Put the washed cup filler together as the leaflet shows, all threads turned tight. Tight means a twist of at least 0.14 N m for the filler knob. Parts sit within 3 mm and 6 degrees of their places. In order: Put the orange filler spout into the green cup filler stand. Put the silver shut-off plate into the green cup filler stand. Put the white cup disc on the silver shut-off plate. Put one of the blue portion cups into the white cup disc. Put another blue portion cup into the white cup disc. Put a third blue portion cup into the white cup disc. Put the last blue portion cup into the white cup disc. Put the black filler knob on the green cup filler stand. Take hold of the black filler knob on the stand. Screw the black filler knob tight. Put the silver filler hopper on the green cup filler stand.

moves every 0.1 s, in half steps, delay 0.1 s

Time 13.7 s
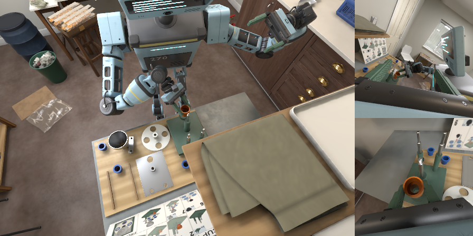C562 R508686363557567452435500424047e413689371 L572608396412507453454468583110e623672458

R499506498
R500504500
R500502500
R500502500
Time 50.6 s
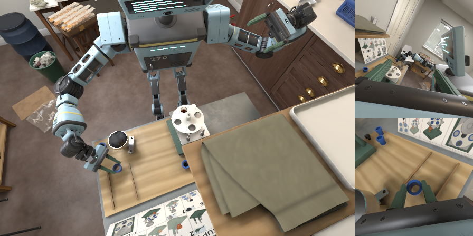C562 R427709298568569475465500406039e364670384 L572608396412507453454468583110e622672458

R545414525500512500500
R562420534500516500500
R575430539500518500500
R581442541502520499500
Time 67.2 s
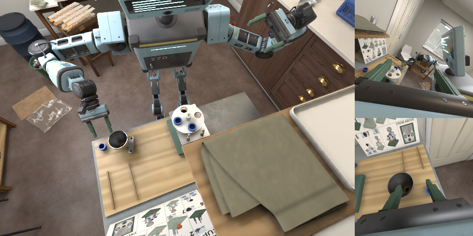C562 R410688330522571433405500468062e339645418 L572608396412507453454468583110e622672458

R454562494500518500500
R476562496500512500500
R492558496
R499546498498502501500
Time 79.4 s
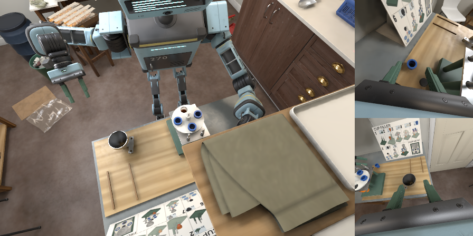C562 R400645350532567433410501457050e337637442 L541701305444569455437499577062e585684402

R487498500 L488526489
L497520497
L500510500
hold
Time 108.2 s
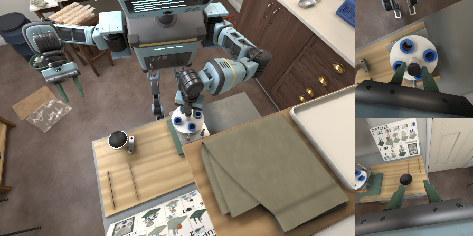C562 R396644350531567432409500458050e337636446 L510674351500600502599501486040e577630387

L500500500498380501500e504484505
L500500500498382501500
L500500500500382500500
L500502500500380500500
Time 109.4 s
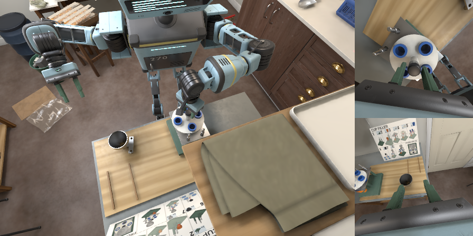C562 R396644350531567432409500458050e337637446 L511674351499600502419498559040e577621389

L500500500497382500500e498476507
L503500500500380500500
L500500500500380500500
L500502500500382500500
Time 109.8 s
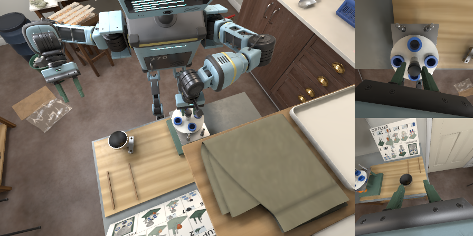C562 R396644350531567432409500458050e337636446 L511674351499600501403500475040e576617390

L500500500497382500500e494474508
L501500502499386498500
L500498500500408500500
L500500500500436500485
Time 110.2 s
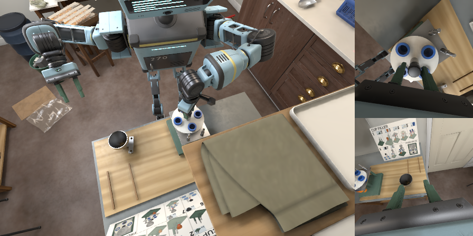C562 R396644350531567432409500458050e337637446 L511674351500600501456501410040e575612392

L500500500498464501500
L500500500500486500500
L501500502500498500500
L501500502500512500500
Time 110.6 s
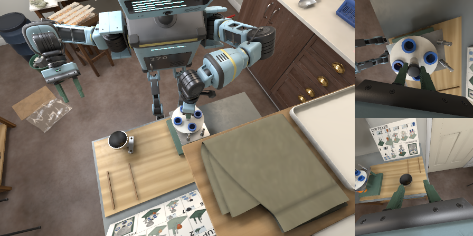C562 R396644350531567432409500458050e337637446 L510674351499600502486502401030e575611392

L501500502500552500493
L501500502500592500504
L501500502502614499500e503516495
L500500503502620499500
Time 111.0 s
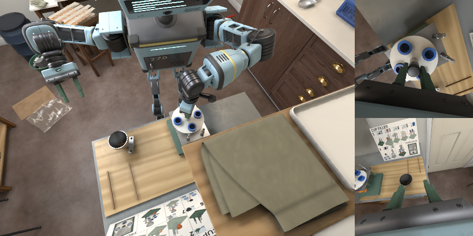C562 R396644350531567432409500458050e337637446 L511674350499600501453501412030e575613391

L500500503502622499500
L500500503503624500500
L501500504503624500500
L503500503502622499500
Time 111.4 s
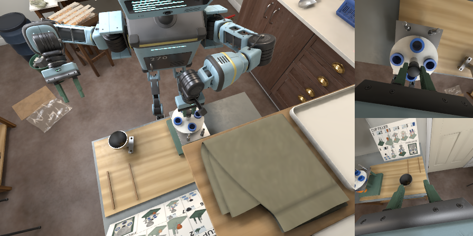C562 R396644350531567432409500458050e337636446 L510674350499600501402499480030e576617390

L503500503502622499500e503512497
L503498503502622499500
L503498503502622499500
L503498503502622499500
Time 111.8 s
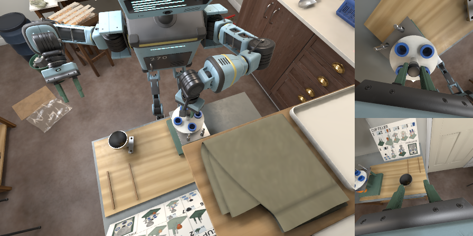C562 R396644350531567432409500458050e337636446 L510674350499600501423498564030e577621389

L504498502500622497500
L504498502500622497500
L504498502502622499500
L503498500502624499500e503510497
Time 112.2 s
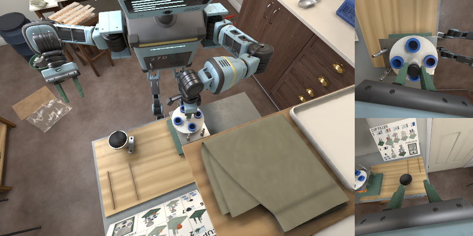C562 R396644350531567432409500458050e337636446 L510675351499600501502499600030e577625388

L504498499502624499500
L504498499502622499500
L504498499502622499500
L503498497500622497500
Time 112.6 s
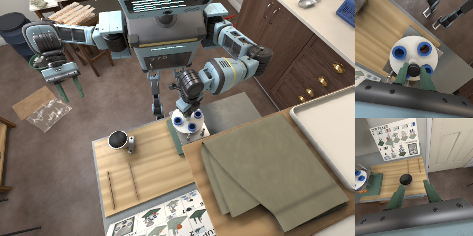C562 R396644351531567432409500458050e337636446 L510675351499600502579500561030e577629387

L503498497500622497500e499506498
L502498499500622497500
L500498497499622498500
L500498497499614498500
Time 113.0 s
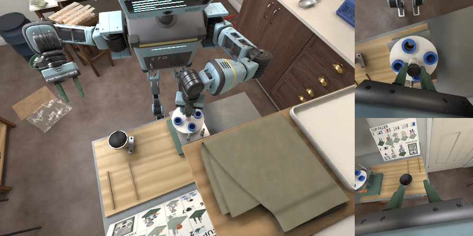C562 R396644350531567432409500458050e337637446 L511675351499600502597502476030e577631387

L500498497499572498500
hold
L499498498499504498500
hold
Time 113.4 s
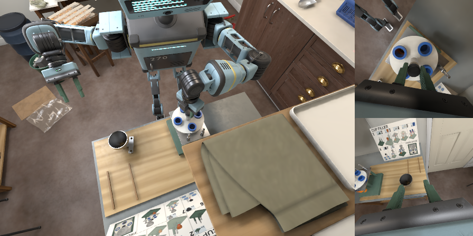C562 R396644350531567432409500458050e337637446 L511675351499600502571502429030e577633386

L499498498499498498510
hold
L499498498500494500500
L499498498498478501500
L499498498497458500500
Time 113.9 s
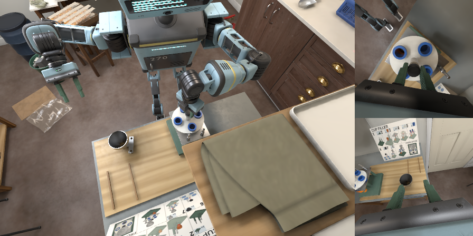C562 R396644350531567432409500458050e337637446 L511675351499600502573502432030e577633386

L499498498499426498500e500482503
L500500500500398500500
L500500500498384501500
L501500502498380501500
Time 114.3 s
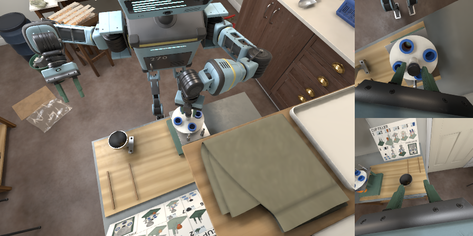C562 R396644350531567432409500458050e337637446 L511674351499600502599501485040e577630387

L500500500500380500500
L500500500500380500500
L500500500498382501500e504484505
L500500500498382501500
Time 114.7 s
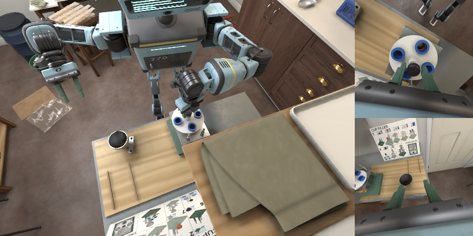C562 R396644350531567432409500458050e337637446 L510675351500600502574499567040e577629387

L500500500500380500500
L500500500500380500500
L500500500498382501500e501484504
L501500502498382501500
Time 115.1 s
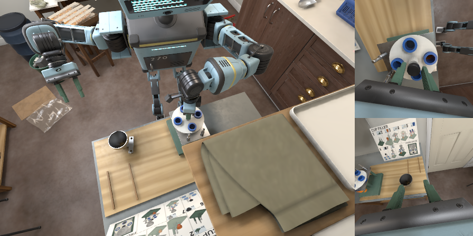C562 R396644350531567432409500458050e337637446 L510674351499600502496498600040e577626388

L501500502500380500500
L500500500500380500500e499480506
L499500498499380498500
L500500500499382498500
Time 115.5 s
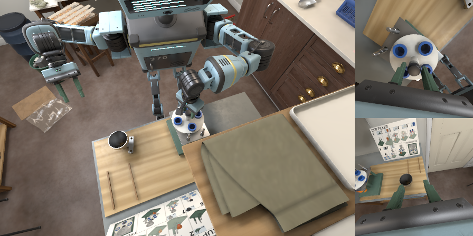C562 R396644350531567432409500458050e337636446 L511674351499600502420498560040e577622389

L500500500498382501500
L503500500498380501500e501480507
L503500500500380500500
L500500500500382500500
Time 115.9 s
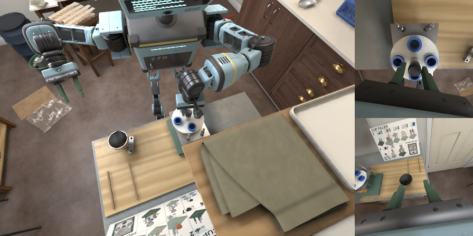C562 R396644350531567432409500458050e337636446 L511675351499600502403500476040e577618390

L498500501500382500500e491476505
L500500500499384498500
L500500500499408498500
L500500500500436500485
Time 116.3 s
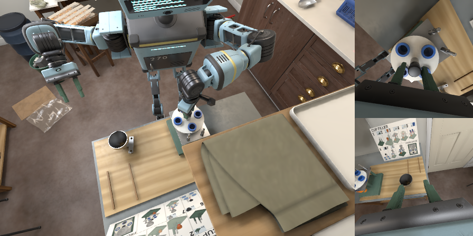C562 R396644350531567432409500458050e337636446 L511674351500600502453501412040e575613391

L500500500500466500500
L500500500500486500500
L501500502500498500500
L501500502500512500500
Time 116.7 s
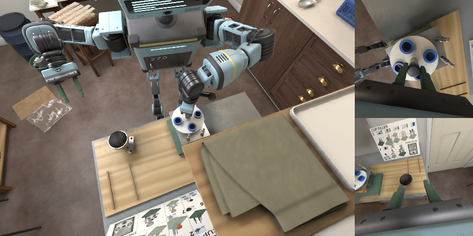C562 R396644350531567432409500458050e337636446 L510674351499600502474501403030e575612392

L501500502500552500493
L500500503500592500504
L500500503502614499500
L500500503503622500500e503518495
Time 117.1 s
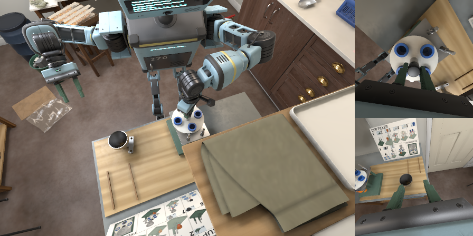C562 R396644350531567432409500458050e337636446 L510674350499600501435500424030e576614391

L501500504503624500500
L501500504502624499500
L501500504502624499500
L503500503502624499500
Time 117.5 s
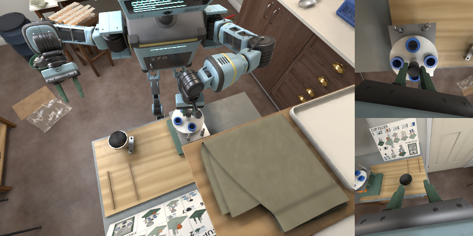C562 R396644350531567432409500458050e337637446 L510675350499600501400499503030e577618390

L503500503502624499500
L503498503502624499500e503514497
L503498503502624499500
L503498503502622499500
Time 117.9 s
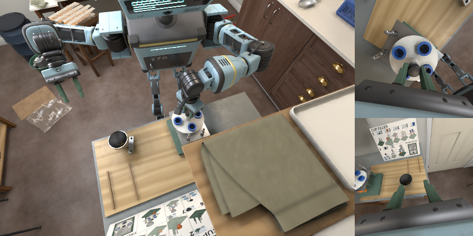C562 R396644350531567432409500458050e337637446 L510675351498600501440498580030e577623389

L504498502500622497500
L504498502500624497500
L504498502500624497500e500508497
L504498502502622499500
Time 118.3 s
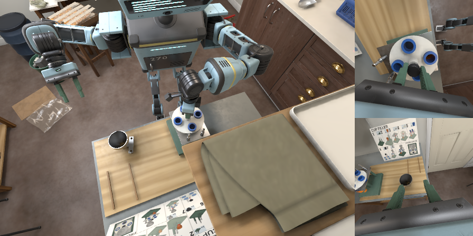C562 R396644350531567432409500458050e337637446 L510675351499600501525499597030e577627388

L503498500502622499500
L503498500500624497500
L503498500500624497500
L502498499500620497500
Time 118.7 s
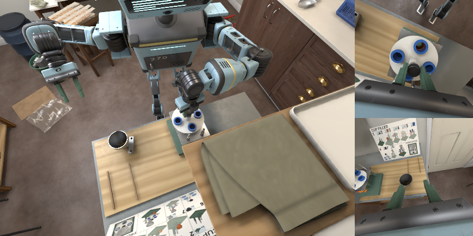C562 R396644350531567432409500458050e337636446 L510675351499600501596501529030e577630387

L502498499500620497500e499506498
L502498499500622497500
L502498499500622497500
L502498499500612497500
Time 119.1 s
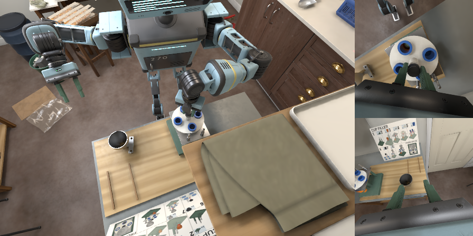C562 R396644350531567432409500458050e337637446 L511675351498600502589502454030e577632387

L500498500500570497500
L499498498499526498500
hold
hold
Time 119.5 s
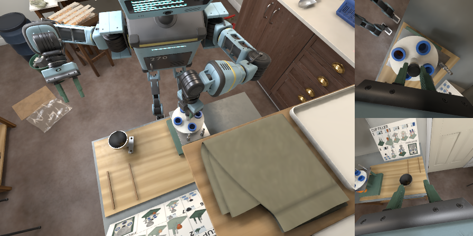C562 R396644350531567432409500458050e337637446 L511675351499600502561502421030e577633386

L500498500499498498510
L500498500499494498500
L500498500499480498500
L500500500500460500500e503488503
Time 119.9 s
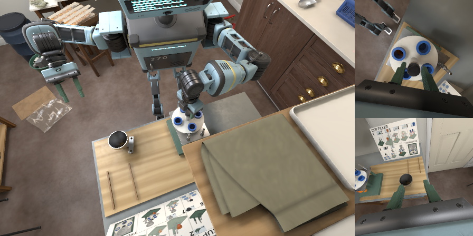C562 R396644350531567432409500458050e337637446 L511675351499600502564502423040e577633386

L500500500498428501500
L500500500498400501500
L500502500500386500500
L500500500500384500500
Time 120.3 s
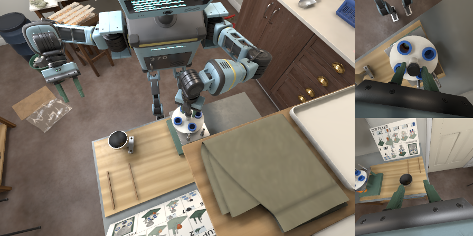C562 R396644350531567432409500458050e337636446 L511675351499600502596501472040e577631387

L500500500500384500500
L500500500498382501500e504484505
L500500500498382501500
L501500502500384500500
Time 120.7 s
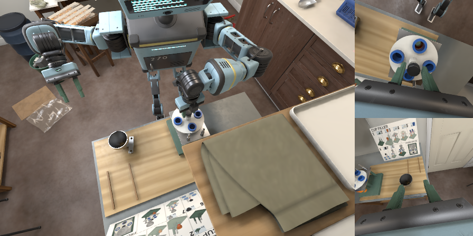C562 R396644350531567432409500458050e337636446 L511675351499600501584500555040e577629387

L500500500500384500500
L500500500500382500500
L500500500498382501500e501484504
L500500500498384501500
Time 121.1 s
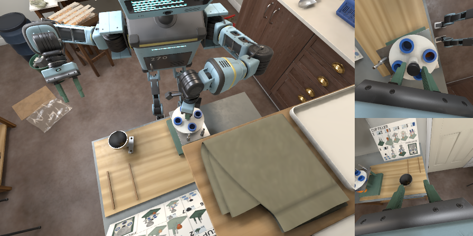C562 R396644350531567432409500458050e337637446 L511675351499600502512498599040e577627388

L500500500500384500500
L501502502500382500500e498482504
L500500500499382498500
L500498500497384500500
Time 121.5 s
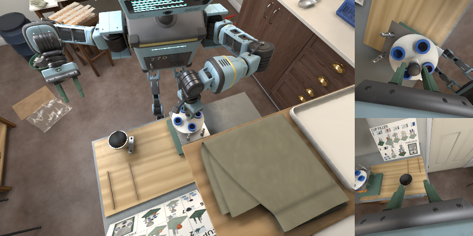C562 R396644350531567432409500458050e337637446 L511675351499600502432498574040e577623388

L500498500498384501500
L501502502500382500500e499482506
L500502500500382500500
L500500500500388500500
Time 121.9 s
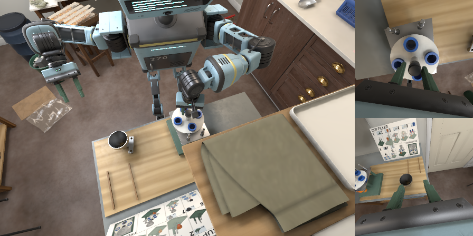C562 R396644350531567432409500458050e337637446 L511675351499600502400500496040e577620389

L500500500500410500500
L500498500500438500485
L500500500500466500500
L500500500499486498500
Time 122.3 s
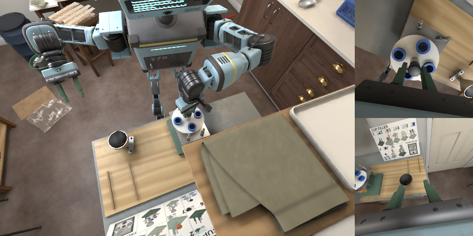C562 R396644350531567432409500458050e337637446 L510675351499600502419500441031e576617390

L504500502499498498500
L504500502500510500500
L504500502502546499493e499502498
L503500500502584499504
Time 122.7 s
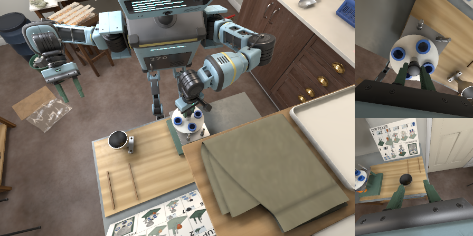C562 R396644350531567432409500458050e337637446 L510675351499600501417500444030e576617390

L503500500502604499500
L503500500502608499500
L503500500502608499500
L503500500502608499500e504510499
